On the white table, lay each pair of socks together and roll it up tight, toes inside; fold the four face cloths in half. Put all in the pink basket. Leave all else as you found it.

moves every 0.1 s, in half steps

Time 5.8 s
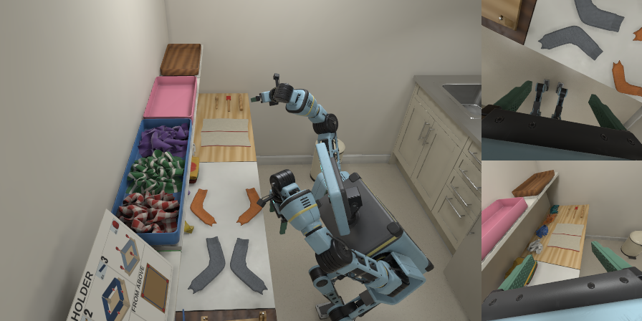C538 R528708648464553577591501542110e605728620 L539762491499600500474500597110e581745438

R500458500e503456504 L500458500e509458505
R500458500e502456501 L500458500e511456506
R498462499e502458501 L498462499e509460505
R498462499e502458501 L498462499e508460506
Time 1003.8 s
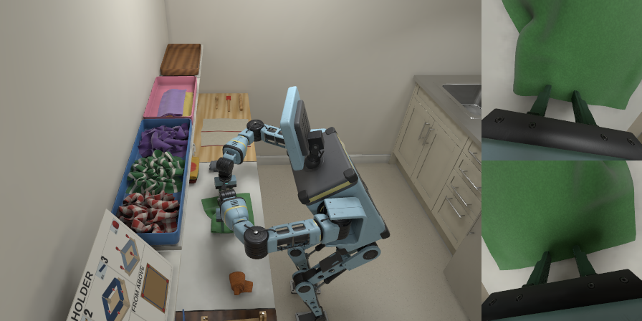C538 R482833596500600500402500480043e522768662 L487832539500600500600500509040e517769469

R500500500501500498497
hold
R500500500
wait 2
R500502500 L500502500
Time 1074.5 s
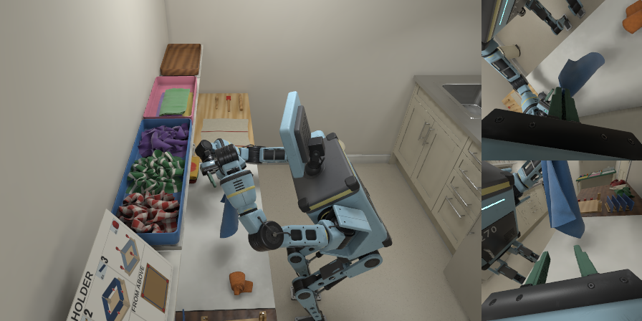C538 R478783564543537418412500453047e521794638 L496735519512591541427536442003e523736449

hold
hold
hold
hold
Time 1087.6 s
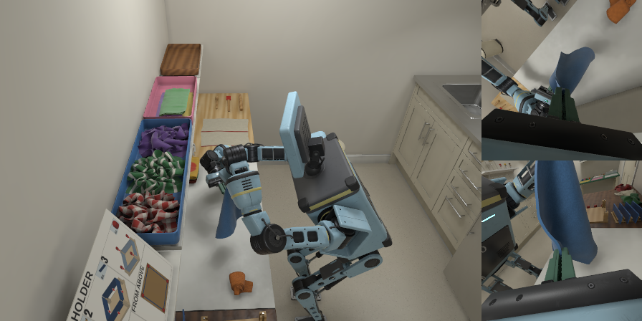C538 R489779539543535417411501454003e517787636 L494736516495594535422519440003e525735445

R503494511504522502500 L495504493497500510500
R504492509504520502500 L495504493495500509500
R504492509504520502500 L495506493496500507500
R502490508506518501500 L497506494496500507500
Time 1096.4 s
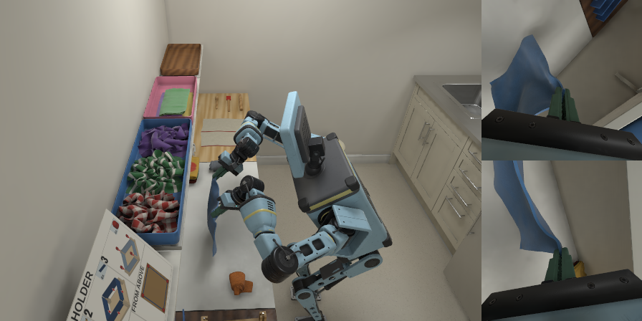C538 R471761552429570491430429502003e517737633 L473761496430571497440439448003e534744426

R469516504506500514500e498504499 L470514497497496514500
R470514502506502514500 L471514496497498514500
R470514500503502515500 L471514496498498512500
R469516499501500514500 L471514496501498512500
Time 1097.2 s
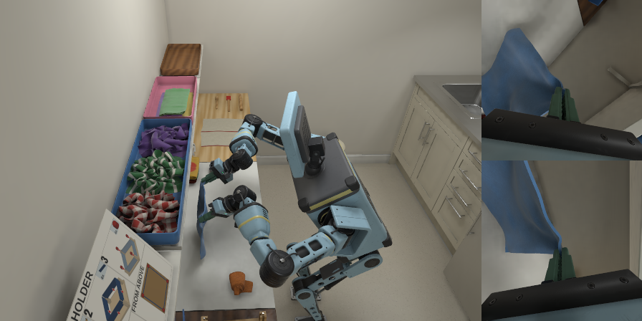C538 R458767552417555494445417500003e515742632 L460767494419558494454429447003e532750427

R479518500500500509500 L482518499500500509500
R487518500499500506500 L490520502499500506500
R497522501 L499522502499502502500
R508526502499500497500 L509524500499502497500
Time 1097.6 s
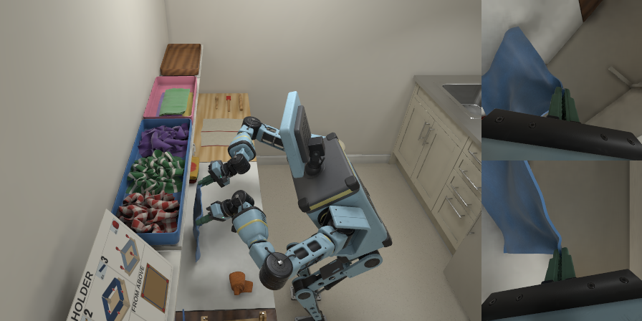C538 R455771552414551494449414500003e514745632 L457772494416554494457426448003e531753426

R518526501499500493500e501502503 L516526500498500492500
R521526500501500489500 L521528500497500489500
R522526501502500488500 L524528502497502489500
R525528500500500487500 L525526500499502488500
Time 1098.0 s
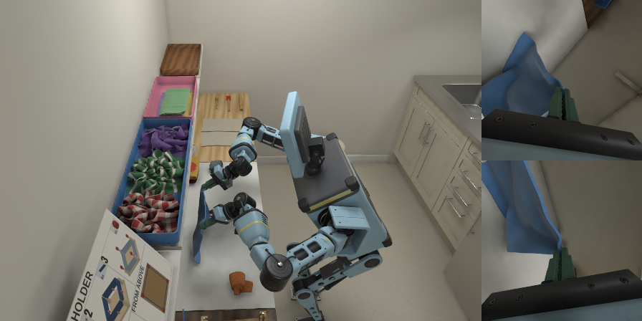C538 R459777552418557494443418500003e514746632 L462777495420559494451429450003e532754426

R525528500500500487500 L525526500499500488500
R524526502500500487500 L525526500497500489500
R524526502501500489500 L524526502497502489500
R524526502500500491500 L522526501498502492500
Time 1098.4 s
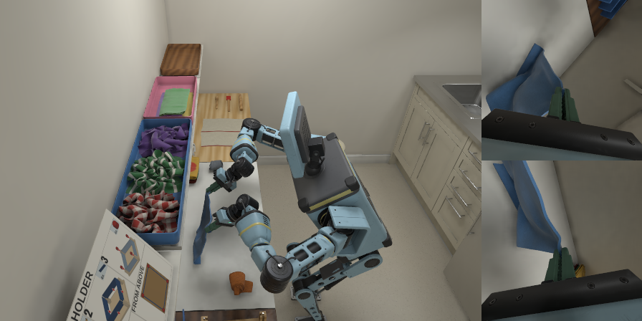C538 R464783552423564494436423500003e514748633 L467783495425566493445432451003e532756425

R525526500499500493500 L525524500498502495500
R522522501499500493500 L522522501498502495500
R515514501 L513514500
L504506500
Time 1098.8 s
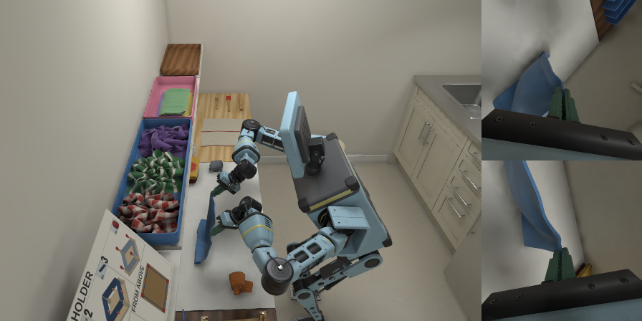C538 R468788552426567494432426500003e513750633 L471788495427568494442434452003e533757424

R500502500
hold
hold
hold
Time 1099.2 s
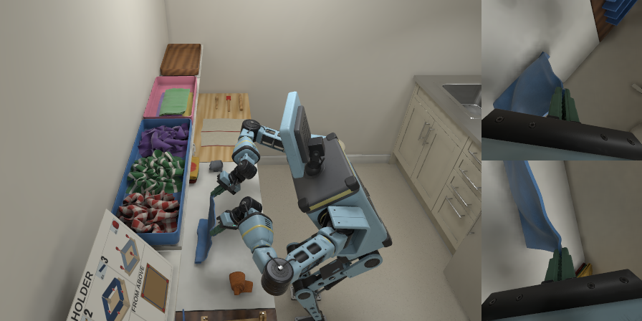C538 R468788552426568494432426500003e513750633 L471788495427568494442434452003e533757424

hold
R511510501501498498500 L511510501499502497500
R521520500501498494500 L521522502498502495500
R524524502501500494500 L524526502498502495500
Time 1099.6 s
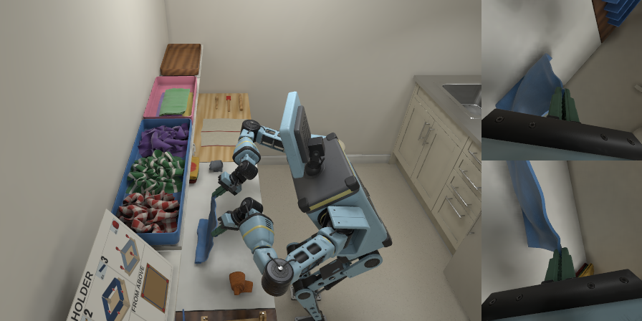C538 R470789553427568494432427499003e513751634 L473789495428569494441434453003e533758424

R524524502501500494500e500500500 L525524500497502494500
R524526502499500493500 L525526500498502492500
R525526500499500493500 L524526502499502493500
R524526502501500494500 L524526502498502495500
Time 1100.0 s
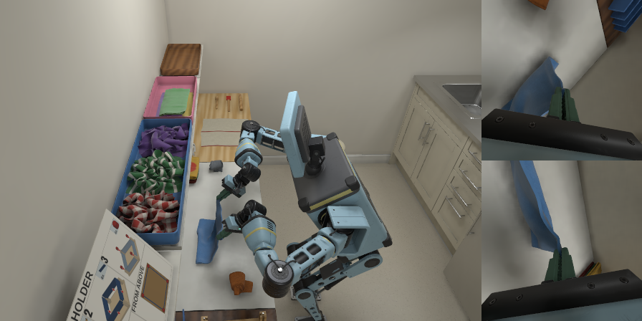C538 R476796553431572494428431499003e513752634 L479796495432573494437437455003e533760423

R525524500501500494500 L525522500498502495500
R525524500499500493500 L525522500497502494500
R527524501499500493500 L525524500497504494500
R526524503501500494500 L527524501498504492500
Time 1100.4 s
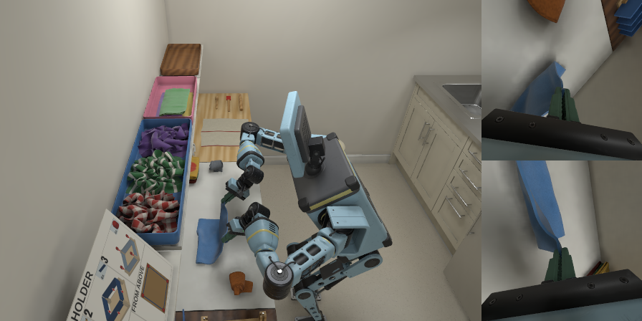C538 R481801553435575494424434499003e513755634 L484801496434575494433438458003e534761423

R526522503501500494500 L527524501498504492500
R527522501501500494500 L527522501497504494500
R527524501499500493500 L527522501497504494500
R525524500499500493500 L526522503497504494500
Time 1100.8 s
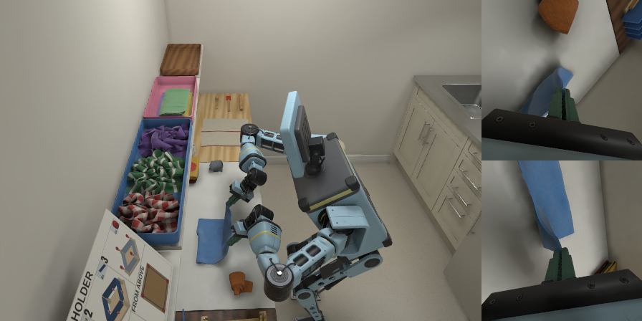C538 R487806553438578494422438499003e513758634 L490806496438578494429441461003e534763422

R527522501501500494500 L526524503497504494500
R527522501501500494500 L527524501497504494500
R527524501501498494500 L525522500498504492500
R525524500499500493500 L525522500498504492500
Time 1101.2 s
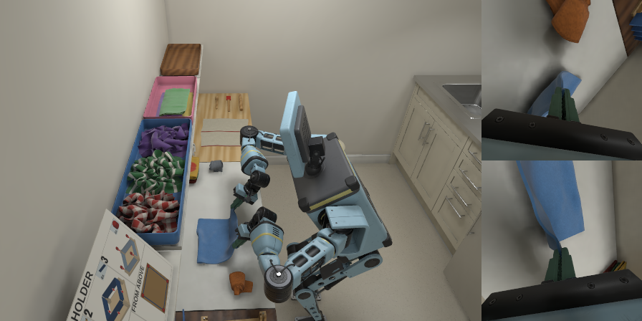C538 R493811554442581494419442498003e512760633 L495811496442581494425444464003e534765422

R525522500499500493500e499506497 L527524501497504494500
R527522501501500494500 L527524501497502494500
R527522501500500496500 L526522503498502495500
R524524502500500496500 L526522503499504493500
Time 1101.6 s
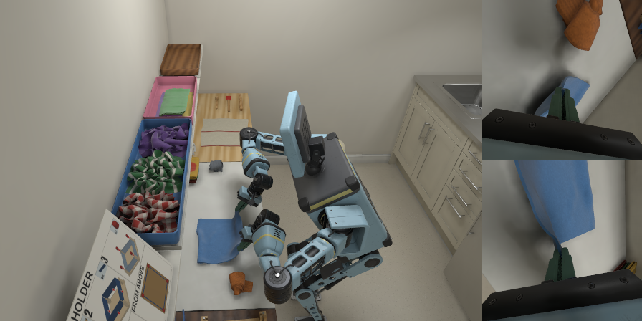C538 R498816554445584494416445498003e512763633 L501816496446584493422447467003e534767423

R524524502500500496500 L525522500498504492500
R525524500501500494500 L525524500497504494500
R525524500 L525524500498504495500
R524524502500500496500 L525524500499504493500
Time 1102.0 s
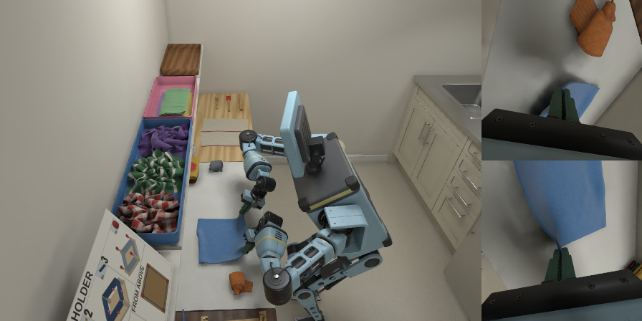C538 R504821554448585495415448498003e512766632 L506821497449586494419450470003e534770423

R522524501500498496500 L522524501498504492500
R517520502 L517520502498502495500
R511514501 L511514501500500496500
R504508500 L507508499
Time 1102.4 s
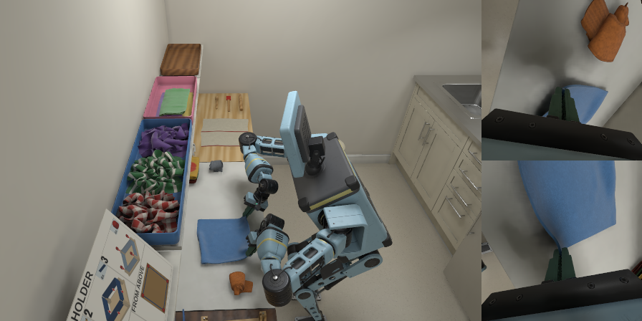C538 R507825554450586494414450497003e512769631 L510825497453588494416453472003e534772423

R503502499501500498500
R500500500
hold
hold
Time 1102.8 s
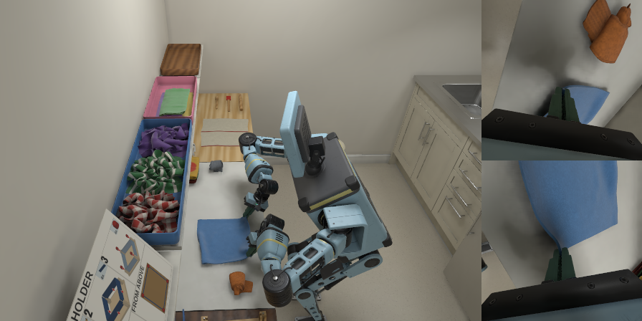C538 R508826554450587495413450497003e512769631 L511826497454588494416454472003e534772423

hold
R500500500500500500510 L500500500500502500510
R500500500500500500508 L500500500500502500508
hold
hold
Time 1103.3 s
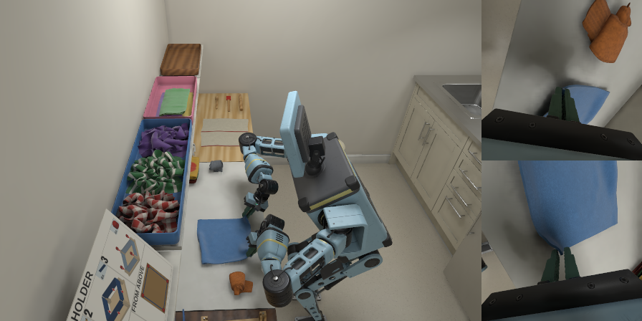C538 R508826554450587495413450497011e512769631 L511826497453588494416454473003e535772423

hold
hold
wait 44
R500500500500500500507 L500500500500500500507
hold
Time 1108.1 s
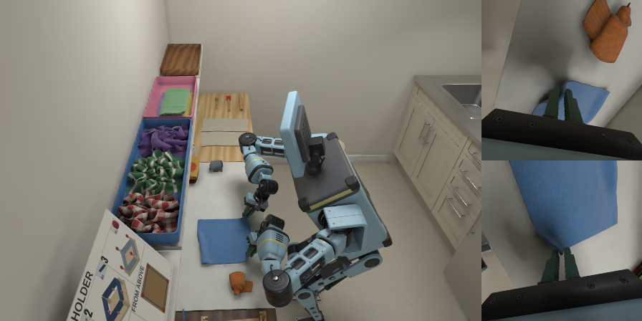C538 R508826554450587495413450497015e512769631 L511826497454588494416454473017e535772423

hold
hold
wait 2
R502498505 L500498496
R503496511500500500506 L501496489500498500506
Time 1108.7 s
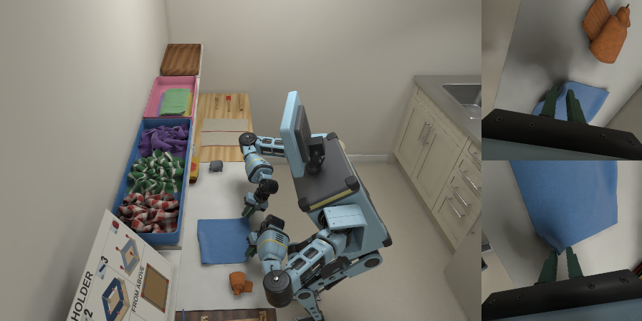C538 R508825555450587495413450497018e512769631 L511825496454588494416454473018e535772422

R503494515 L502494483498498499500
R504492518499502502509 L501492480498500499508
R506492519 L501490480
R504492518500500500503e506484519 L501488482501498498503
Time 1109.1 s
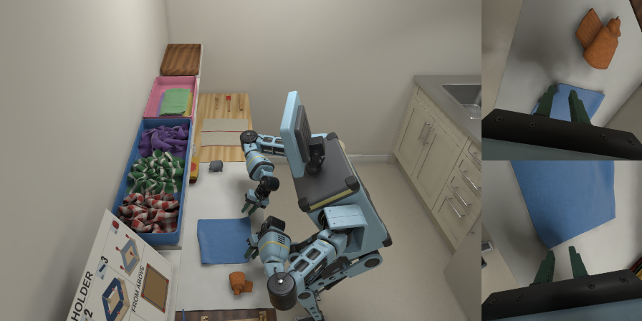C538 R509824559450586495414450498031e513769635 L511823492454589493415454472031e538770419

R502490517e506484519 L500486484502494496500e512482486
R500486513499500497500 L498484487505490496503
R497484510501500494500 L496484491507488495500
R494484506504500493505 L494484494508486493500
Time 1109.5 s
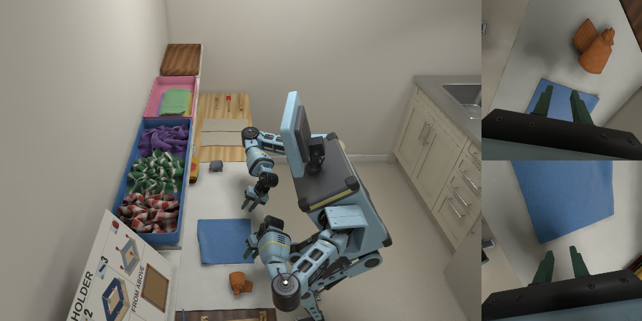C538 R508821562452588495412452498036e515765639 L511820490458590494416459464034e540767416

R493482505504500493500 L491480495511484492500
R493482505502500492503 L491480495511484492504
R492480502502500492500 L493480496508484493500
R493480501503500495500 L493480496508484493500
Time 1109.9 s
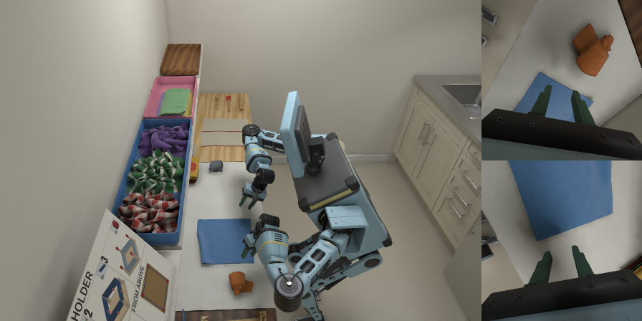C538 R507817562457590497410457497039e515762640 L509816489463593496419466451038e542765415

R495486502503500495500 L495484497507488495500
R495490502 L496488498506492497500
R497494501
hold
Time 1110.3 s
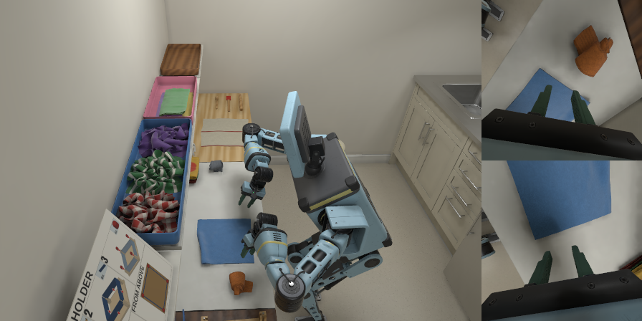C538 R506815563459591498409459496039e515760640 L508813488466594498421470446038e543764414

hold
R496500498499500497500 L496500500503492499500
R494500499 L493498501504484497500
R490498497500500496500 L490494502506476497500
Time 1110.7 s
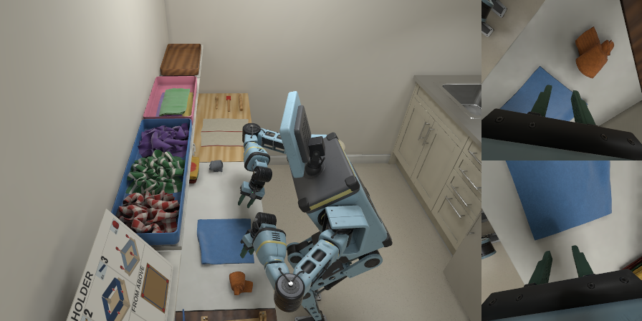C538 R505815562460592498408460496039e516760641 L507813488467594497426472439038e542764414

R488498496501500494500 L487494502509470496500
R488496496501500494500 L487494502510466494500
R487496495500500496500 L487494502510466494500
R487498495498498495500 L487492502509468496500
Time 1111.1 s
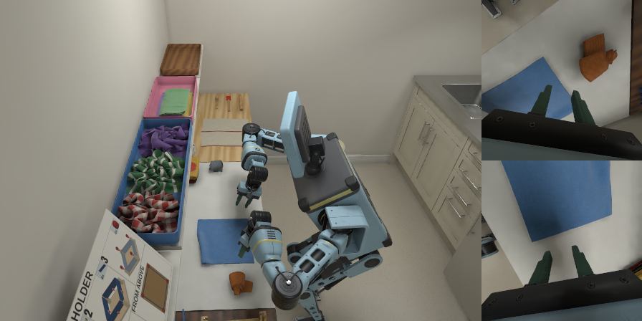C538 R502814561464593498407464496039e515760640 L505812489471596497442480421038e541765416

R488498496499498493500 L488494501509468496500
R488498496501500494500 L487494502509466496500
R487496495501500494500 L487494502509466496500
R487496495500500496500 L487492502509468496500
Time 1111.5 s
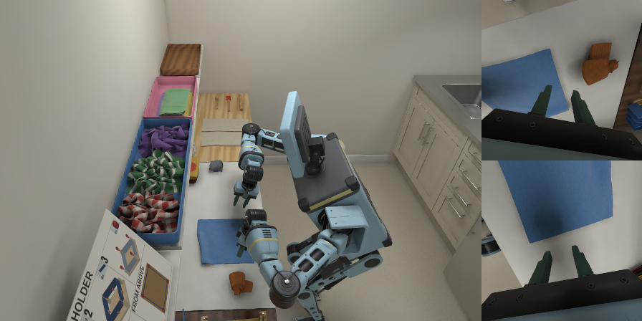C538 R500813561469595499405469495039e515760639 L502810489475597497464488408038e539765417

R488498496498500495500 L487492502509468496500e494494508
R488498496498500495500 L487494502509466496500e494494508
R488498498501500494500 L487496502510466494500e494498506
R487500495501500494500 L489498503507468495500
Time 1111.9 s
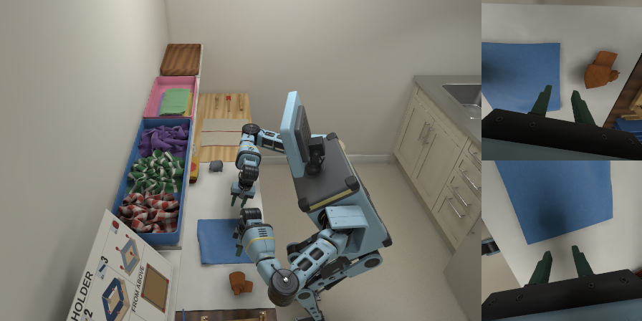C538 R497813560473596499404473495039e515760639 L499809490480598499488496401038e538764418

R487502495501500494500 L486498504506468497500
R488502496500500496500 L486500504506466497500
R488504496500500496500 L487504502505466496500
R489504494499500493500 L489504503505466496500
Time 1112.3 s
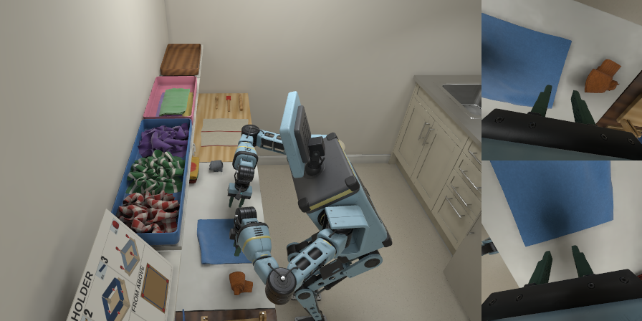C538 R495814559477597499403477495039e514760637 L497809490483598498513500401038e536765420

R488502493e497498494 L489504503505466496500
R487502495500500496500e497494489 L487504502505466496500
R487502495501500494500 L486504504505466496500
R489504494499500493500 L488504505505466496500
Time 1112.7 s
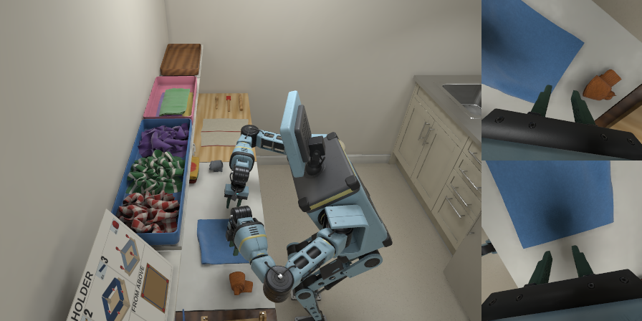C538 R492814557482598499402482495039e513760635 L494810491487599498538503408038e534766423

R489506494498500495500 L488506505505466496500
R487502495500500496500 L486502504506466497500
R488502496500500496500 L489502503506466497500
R489504494500500496500 L489504503505466496500
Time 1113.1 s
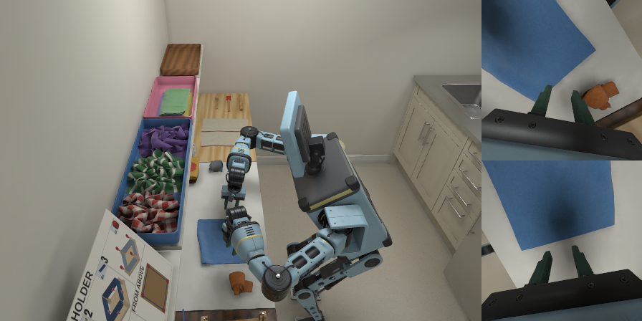C538 R489815556486599499401486495039e512761634 L492811492490600499561505421038e533767424

R489506494500500496500 L488508505505466496500
R489508494501500494500 L486510504502466496500
R489508494501500494500 L487510502502466496500e494502508
R489508494500500496500 L489512503502466496500e494502506
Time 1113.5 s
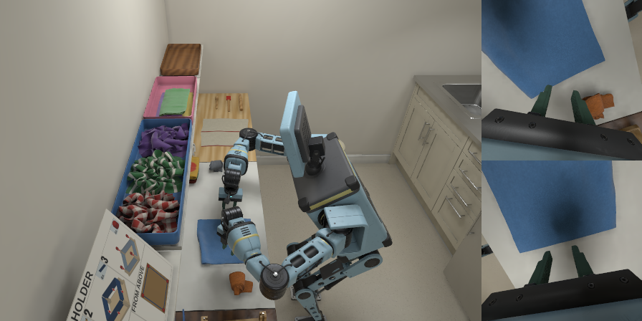C538 R487817555490600500401490495039e512762631 L489813493493600499579505439038e531768426

R488508496500500496500 L489512503501466498500e494502508
R488506496498500495500 L491514504501466498500
R491508495498500495500 L489514503502466496500
R492508494500500496500 L489514503502466496500
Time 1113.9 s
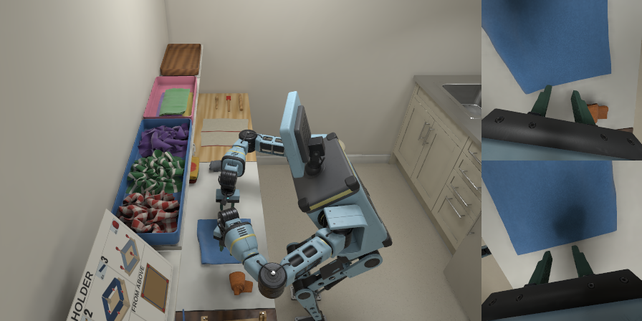C538 R485818554494600499400494495039e511763629 L487816494496600499592503462038e530769428

R489508494500500496500 L489514503502466496500
R489508494500500496500 L491514504502466496500
R489508494500500496500 L491514504501466498500
R489508494500500496500 L489514503501466498500
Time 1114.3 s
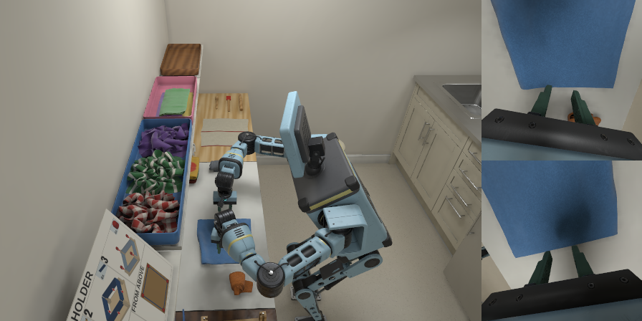C538 R483820553498600500400498495039e510765627 L484819494498600499599502487038e528772430

R491508495500500496500 L489512503502466496500
R493506496500500496500 L492510502502474496500
R495504497 L495508502501482498500
hold
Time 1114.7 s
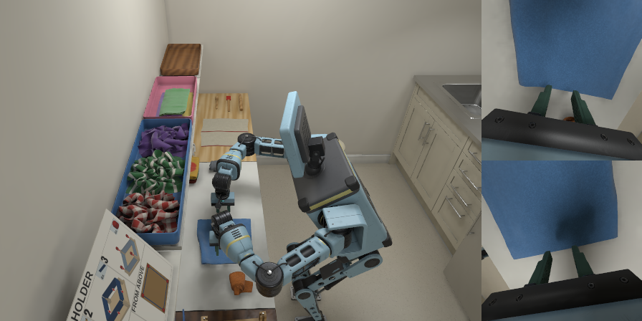C538 R481821552500600500400500495039e510766625 L483821495500600501600500505038e528773432

L500500500500498500500
hold
hold
R500506500 L500504500
R500512500 L502510501
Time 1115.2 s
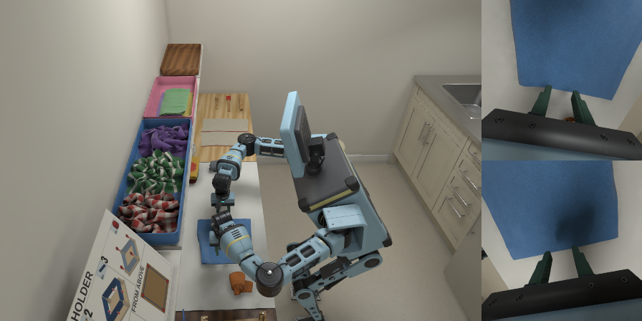C538 R481822552500600500400500495039e510766625 L483822495500600500600500505038e528774432

R500516500 L504516502
R500520500 L504518500e501500498
R500522500 L504520500
R499522502e499504497 L504520500
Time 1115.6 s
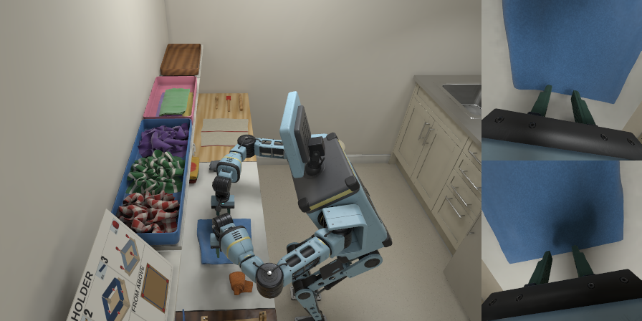C538 R481826552500600500400500495039e510768625 L484826495500600500600500505038e528774432

R497522501 L504520500497500501500
R498520499 L503520499
R500522500 L502522501500500500500
R500522500 L500520500
